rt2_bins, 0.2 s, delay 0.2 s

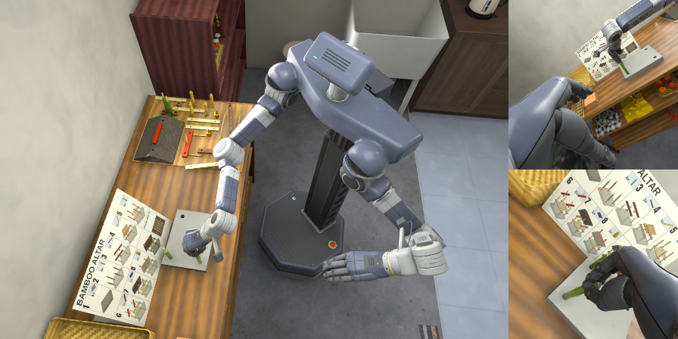R 627 41 151, 0 0 -100, 90 -44 0, 0, tips 15 43 123, 24 50 125, 6 54 124, -10 40 63, -21 39 57. L 313 409 395, 19 -15 -97, -77 60 -24, 96, tips 15 12 123, 21 -106 124, 4 -106 125, -13 -107 122, -28 -104 102. Base. Camera 683 496 1374, -30 -44 -85, -83 56 0

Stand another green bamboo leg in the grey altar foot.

0 128 127 121 128 128 128 254 128 128 128 128 128 128 128 128 128 128 128 128 128 128 128 128 128 128 128 128 128 0 128 128 128 128 128 128 128 128 128 128 128 128 128 128 128 128 128 128
